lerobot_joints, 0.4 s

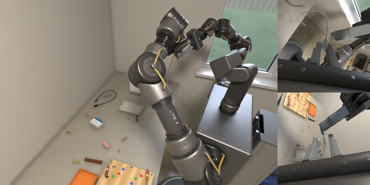R joints 12 111 43 125 -33 48 -128, 336 -256 599, 38 78 -50, 42 34 84, 26. L joints 133 -7 -69 72 -67 44 -24, 336 -208 591, -18 -61 -77, -69 -48 54, 15. Torso joints 735. Base. Camera 133 582 939, 39 -69 -61, -86 -51 3
{"right_j1.pos": 12.0, "right_j2.pos": 110.9, "right_j3.pos": 42.6, "right_j4.pos": 125.4, "right_j5.pos": -33.1, "right_j6.pos": 48.2, "right_j7.pos": -127.9, "right_grip.pos": 23, "left_j1.pos": 133.3, "left_j2.pos": -7.5, "left_j3.pos": -68.5, "left_j4.pos": 72.3, "left_j5.pos": -66.5, "left_j6.pos": 43.7, "left_j7.pos": -24.5, "left_grip.pos": 14, "t1.pos": 735.0, "forward.pos": 0.0, "left.pos": 0.0, "turn_left.pos": 0.0}

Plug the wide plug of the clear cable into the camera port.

{"right_j1.pos": 9.3, "right_j2.pos": 112.3, "right_j3.pos": 42.7, "right_j4.pos": 127.8, "right_j5.pos": -29.8, "right_j6.pos": 44.1, "right_j7.pos": -126.3, "right_grip.pos": 23, "left_j1.pos": 133.2, "left_j2.pos": -7.4, "left_j3.pos": -68.4, "left_j4.pos": 72.4, "left_j5.pos": -66.5, "left_j6.pos": 43.6, "left_j7.pos": -24.4, "left_grip.pos": 0, "t1.pos": 735.0, "forward.pos": 0.0, "left.pos": 0.0, "turn_left.pos": 0.0}
